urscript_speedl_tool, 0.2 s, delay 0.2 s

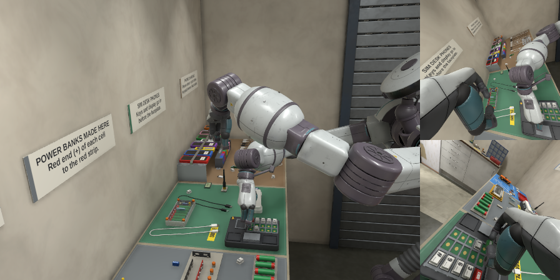R 121 715 1130, 0 100 0, -24 0 -97, 6, tips 24 38 133, 27 73 135, 8 56 78. L 21 390 1101, 0 100 0, 31 0 -95, 10, tips 24 -37 133, 26 -80 136, 9 -55 93. Base. Camera 773, -1 31 95, 100 4 0

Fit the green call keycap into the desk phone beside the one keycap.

speedl(in_tool([-0.001, -0.004, 0.041, 0.00, 0.00, 0.05]), a=5) # right
rq_move(255) # right
set_thumb([0.000, 0.000, 0.000]) # right
set_index([0.000, 0.000, 0.000]) # right
set_middle([0.000, 0.000, 0.000]) # right
speedl(in_tool([0.000, 0.000, 0.000, 0.00, 0.00, 0.00]), a=5) # left
rq_move(234) # left
set_thumb([0.000, 0.000, 0.000]) # left
set_index([0.000, 0.000, 0.000]) # left
set_middle([0.000, 0.000, 0.000]) # left
set_base([0.000, 0.000, 0.00])
